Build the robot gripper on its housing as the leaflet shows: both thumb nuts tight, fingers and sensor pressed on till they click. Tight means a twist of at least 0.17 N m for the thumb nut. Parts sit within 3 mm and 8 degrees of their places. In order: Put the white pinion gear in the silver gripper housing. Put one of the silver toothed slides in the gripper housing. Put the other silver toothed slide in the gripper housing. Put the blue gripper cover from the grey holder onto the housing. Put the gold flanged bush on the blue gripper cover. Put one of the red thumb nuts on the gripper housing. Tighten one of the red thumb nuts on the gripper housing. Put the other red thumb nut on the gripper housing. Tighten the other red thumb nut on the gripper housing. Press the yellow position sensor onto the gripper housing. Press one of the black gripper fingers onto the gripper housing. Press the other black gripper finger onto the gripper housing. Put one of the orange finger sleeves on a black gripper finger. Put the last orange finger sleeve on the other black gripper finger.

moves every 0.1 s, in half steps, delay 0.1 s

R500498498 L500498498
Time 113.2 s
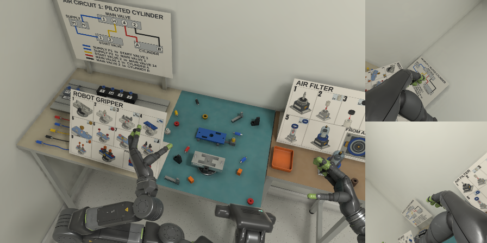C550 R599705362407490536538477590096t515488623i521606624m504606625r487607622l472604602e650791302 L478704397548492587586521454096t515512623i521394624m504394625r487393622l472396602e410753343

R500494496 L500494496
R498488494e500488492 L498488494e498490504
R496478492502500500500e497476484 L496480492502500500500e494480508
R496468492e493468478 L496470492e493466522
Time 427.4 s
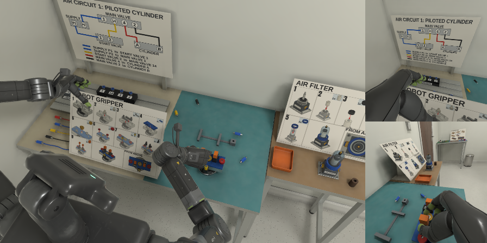C550 R521763425519574564596500471012t515528625i515566625m507543567r490541560l478541555e524748336 L411712455557581513523500403096t515512623i521394624m504394625r487393622l472396602e343639372

Rm500500503l500499504
R500496497r500500502l500500502
R502494496m499500502
R500486493m499500502
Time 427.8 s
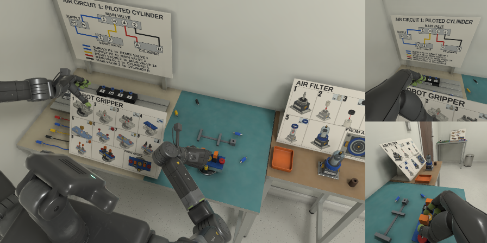C550 R521763425519574564596500471012t515527624i515566625m507542571r490541564l479539559e524748336 L411712455557581513523500403096t515512623i521394624m504394625r487393622l472396602e343639372

R500480490r500500501
R498470487m500500502
R495464484m500501502
R495468484e508492507
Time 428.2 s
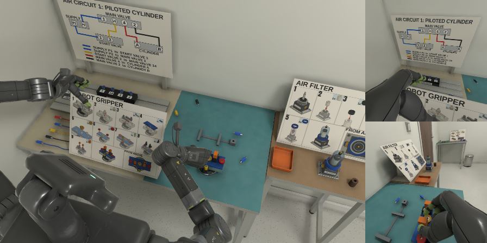C550 R520759423519574564596501471012t515527625i515566626m506542573r490541566l479539559e525748336 L411712455557581513523500403096t515512623i521394624m504394625r487393622l472396602e343639372

R498476487m500501501
R500484493
R502492496
hold
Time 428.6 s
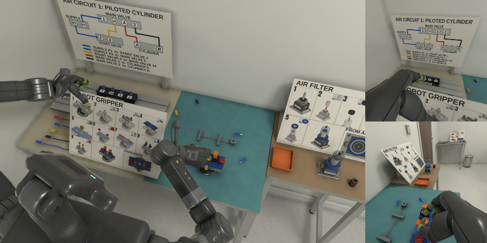C550 R520755421519574564596500471012t515527625i515566625m506543574r490541566l479539559e526747337 L411712455557581513523500403096t515512623i521394624m504394625r487393622l472396602e343639372

hold
R504488495500496500500
R512476489500490500500
R533466471500480500500
R555466450498472501500
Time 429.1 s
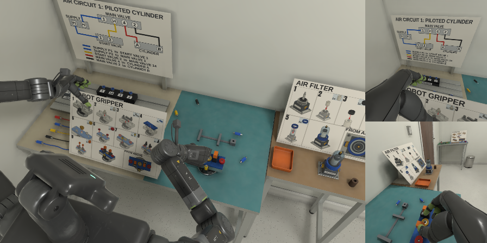C550 R521752420516574565597500475012t515527625i515566625m506543574r490541566l479539559e531746334 L411712456557581513523500403096t515512623i521394624m504394625r487393622l472396602e343639372

R570474434500466500500e597492409
R573486430500466500500e598484394
R561496441500472500500e580480402
R542500459500480500500
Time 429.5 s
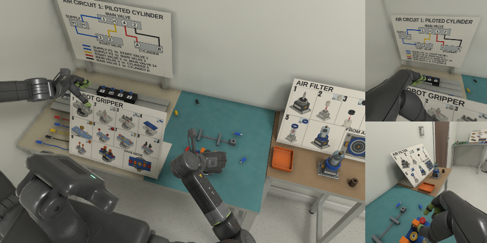C550 R535748408501574567600500498012t515527625i515566626m506543574r490541566l479539559e550744315 L411712455557581513523500403096t515512623i521394624m504394625r487393622l472396602e343639372

R520502480500490500500
hold
R500498500
hold
